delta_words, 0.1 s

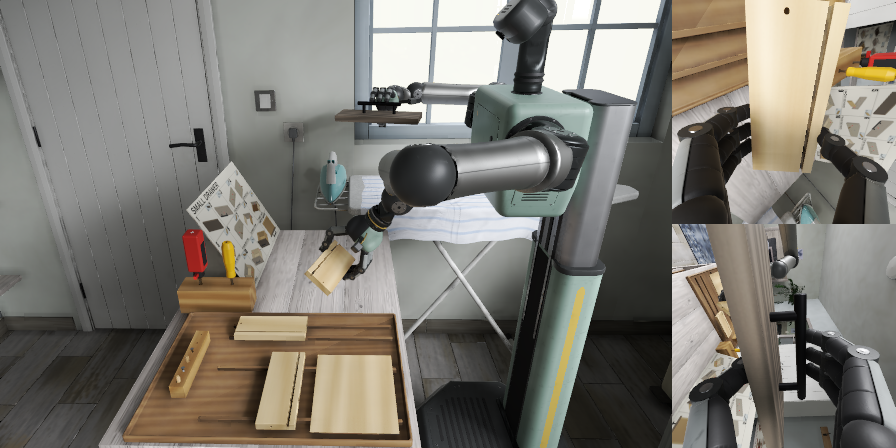R 133 282 1450, -30 2 -95, -1 -100 -2, 47, tips 0 -34 144, 23 31 146, 0 31 146, -23 31 146. L -5 563 997, -59 78 21, -72 -63 30, 68, tips 0 45 144, 23 -41 146, 0 -41 146, -23 -41 146. Base. Camera 725, -1 42 91, 100 2 0

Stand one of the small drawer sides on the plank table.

R up 1 tipaway 0 close 15t500536486i500480495m500479495r500479494 L left 8 up 3 away 11 tipaway 6 ccw 6 tipleft 3 close 15t500461489i500523496m500523496r500523496 B500500500
